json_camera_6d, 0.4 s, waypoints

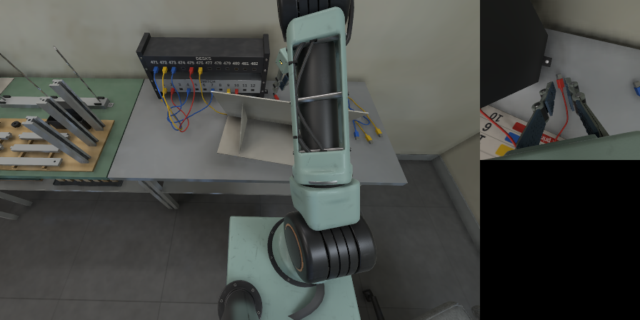R 168 -313 831, -11 29 95, 89 -40 22, 23. Base. Camera 1405, 0 -49 -87
{"arm": {"position": [0.168, -0.313, 0.831], "rotation": [-0.442, -0.869, 0.221, 0.891, -0.397, 0.222], "gripper": 0.023}, "base": [0.000, 0.000, 0.000]}

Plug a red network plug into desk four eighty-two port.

{"arm": {"position": [0.168, -0.312, 0.832], "rotation": [-0.438, -0.871, 0.223, 0.892, -0.391, 0.225], "gripper": 0.031}, "base": [0.000, 0.000, 0.000]}
